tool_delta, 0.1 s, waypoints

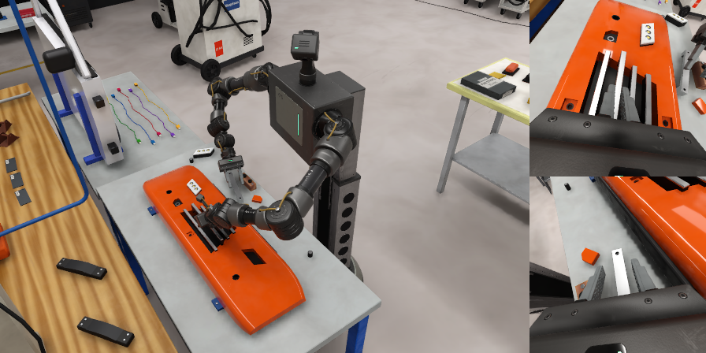R -185 1293 1542, 24 63 -74, -95 0 -31, 47. L -301 1242 1284, -44 63 65, 83 0 56, 11. Base. Camera 1344, -3 63 78, 100 4 0

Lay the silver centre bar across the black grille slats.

R500500500500500500489 L495499502500499500489 B500500499
